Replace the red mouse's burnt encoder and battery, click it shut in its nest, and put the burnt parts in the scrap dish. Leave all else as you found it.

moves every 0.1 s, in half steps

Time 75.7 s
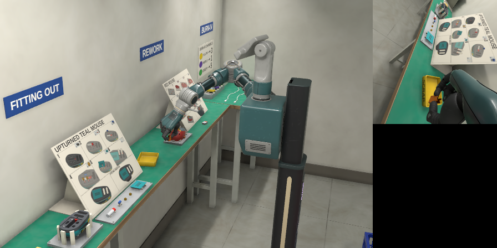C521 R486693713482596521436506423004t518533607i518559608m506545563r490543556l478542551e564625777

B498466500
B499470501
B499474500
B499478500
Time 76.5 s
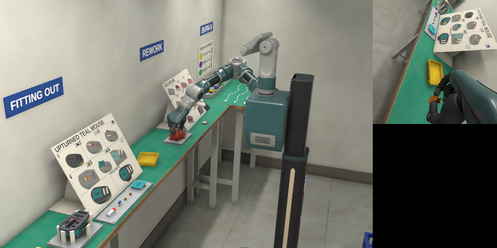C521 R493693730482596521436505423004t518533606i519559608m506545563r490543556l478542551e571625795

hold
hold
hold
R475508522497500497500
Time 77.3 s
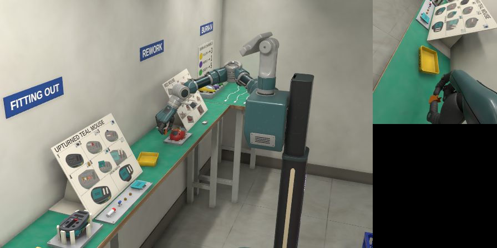C521 R477698744490598516436506424004t518533606i519560609m506545563r490543556l478542551e566630795

R424528567492500491500e458538486
R430540567493500494500e454538480
R439550563
R459556548500500500500
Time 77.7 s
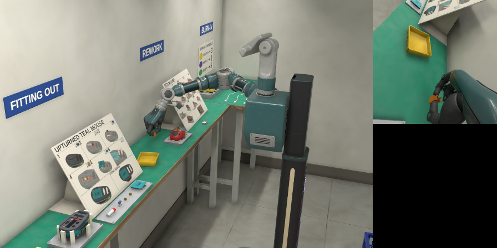C521 R462708759494599512436505424004t517533606i519560609m506545563r490543556l478542551e557638791

R476556531
R490550514
R498542501
R501530496
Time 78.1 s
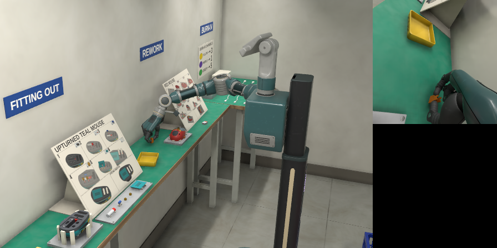C521 R460717762494599512436505423004t517533606i519560609m506545563r490543556l478542551e554646789

R501520496
R501508498
hold
hold
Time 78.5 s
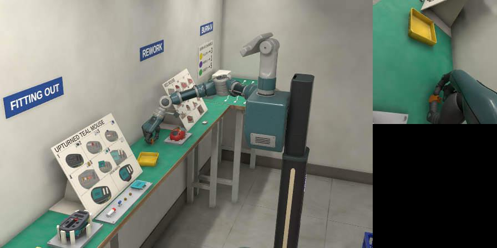C521 R460719762493599512436505424004t518533606i519560608m506545563r490543556l478542551e554647789

R501504496t500503498i500496498
R501502496t499500500i500499500
Rt500499500i500501500
Rt500498500i500502500
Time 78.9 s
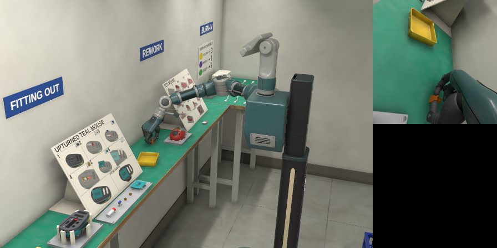C521 R460719762494599512436505424005t518533606i519560608m506545563r490543556l478542551e553647789

Rt500497501i500503500
R503500497t500496500i500503500
Rt499494500i499506500m500499504r500500503l500499503
R502494499t500497500m500498507r500499504
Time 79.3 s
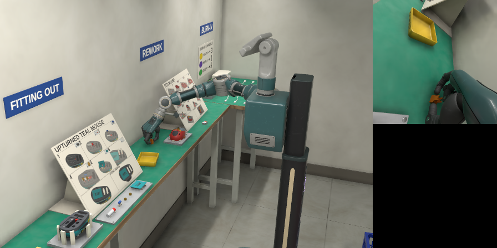C521 R460719762494599512436505423013t517527606i518566608m506544565r490542558l478541553e553647789

R501484498m500498507r500498507l501498506
R501470498501500498500m500500506l501499503
R505454497501502498500i499500499m500501504r500501503l500500503e503474503
R510440501500508500500m500501503r500500502l500500502e514462508
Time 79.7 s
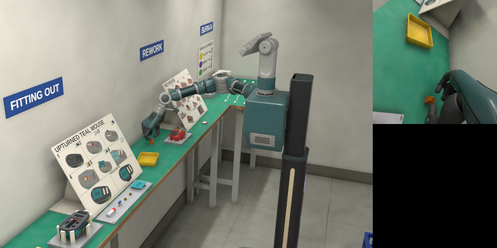C521 R461712762495599512435506424014t518527606i517568608m506543573r490541563l478540557e554644789

R530428511498530499500r500500502e541448523
R552422522494552498500e568438533
R568426533494564498500r500499501l501500501e584436533
R572442540492570498500r500499501e588448528
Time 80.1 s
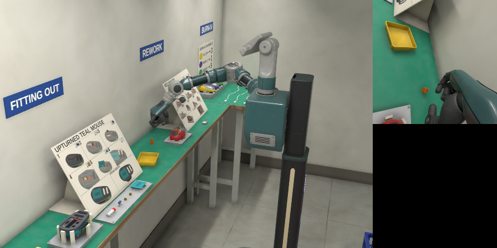C521 R472697767500600509411504454014t518527606i517568607m506543574r490540565l479540559e567631796

R574458545492572500500
R577470550493570502500l500499501
R582480556493570502500
R581486557493570502500
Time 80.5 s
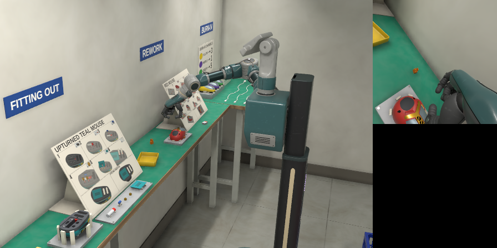C521 R489691779501600503400501504014t518527606i517568607m506543574r490540566l478539560e588627801

R574488553493564502500
R562490544495552503500
R536494525498530499500
R513498506501510498500
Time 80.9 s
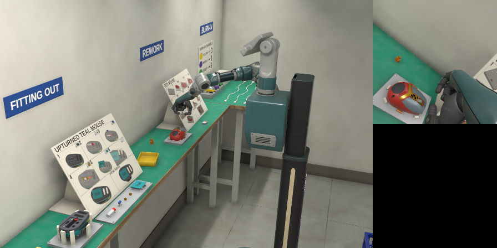C521 R500690787500600499406500534014t518527606i517568607m506543574r490540566l478539560e602631802

R499500498
hold
hold
hold
Rt500499501i500501502m500500501
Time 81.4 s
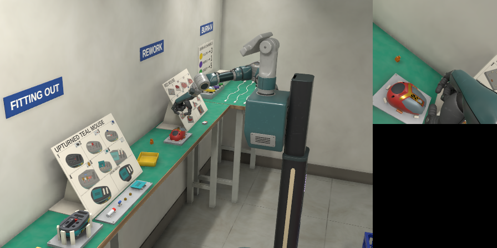C521 R499690786501600499406501534014t518527606i517568607m506543574r490540566l478539560e601631802

Rt500493509i500509511m499501512
Rt500481517i500523517m498514535
Rt499470515i504531513m499537546
Rt500470507i505523505m501557535
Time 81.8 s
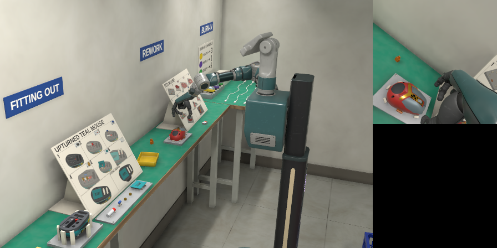C521 R499690786501600499406501534066t517501624i519597625m504568619r490540566l478539560e601631802

Rt499482500i506511500m502546515
Rt498492499i504505499m501527502
Rt498497499
hold
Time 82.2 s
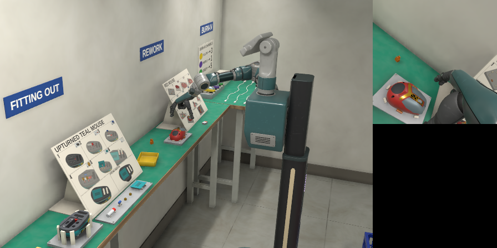C521 R499690786501600499406501534096t516488623i524605624m506606626r490540566l478539560e601631802

Ri500501500
R495512490
R480534475499500496500
R469556464498500493500
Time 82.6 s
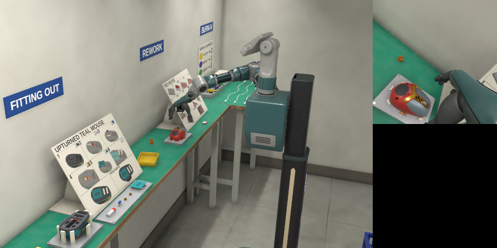C521 R497695783503600499406503534096t515488623i524606624m506606626r490540566l478539560e598630802

R464566458496500493500
R475568465
R487562480
R497550491500500500500
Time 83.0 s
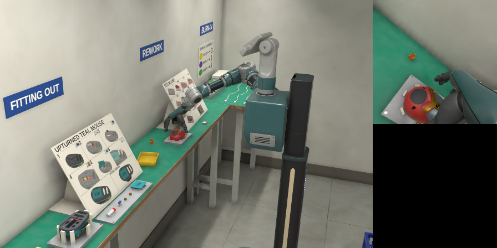C521 R492709778506600497406507534096t515488623i524606624m506606626r490540566l478539560e586632801

R499538496
R501524496
R501510498
hold
